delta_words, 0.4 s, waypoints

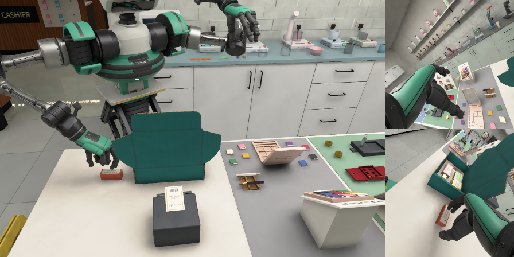R -297 564 663, -5 100 1, 100 5 2, 56, tips 14 5 125, 21 77 126, 4 75 126, -10 40 66, -22 39 60. L 162 215 861, 19 91 -38, -41 42 81, 96, tips 15 12 123, 23 -106 124, 6 -106 125, -10 -40 66, -21 -39 60. Base. Camera 1485, 0 54 84, 100 0 0

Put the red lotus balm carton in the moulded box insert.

R right 0 open 10t502507500i500518500m500518502l500500500 L right 0
